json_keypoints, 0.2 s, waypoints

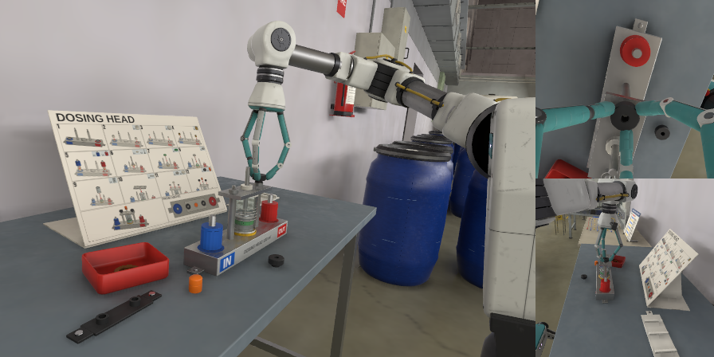R 527 -107 160, 0 5 -100, -97 25 1, 26, tips 0 -19 198, 16 11 199, -16 11 199. Base. Camera 113 584 308, 48 -85 -19, -86 -51 9
{"arm": {"points": [527.1, -113.3, 280.3, 549.0, -112.7, 160.1, 504.9, -101.5, 160.8], "thumb": [0.0, -18.6, 198.4], "index": [16.0, 10.5, 199.0], "middle": [-16.1, 11.5, 199.5]}, "base": [0.0, 0.0, 0.000]}

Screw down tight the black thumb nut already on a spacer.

{"arm": {"points": [528.2, -113.8, 281.1, 536.2, -120.8, 160.6, 519.8, -94.0, 162.0], "thumb": [0.0, -3.7, 193.5], "index": [-6.0, -2.6, 190.5], "middle": [6.5, -4.0, 188.6]}, "base": [-0.3, -0.7, 0.000]}
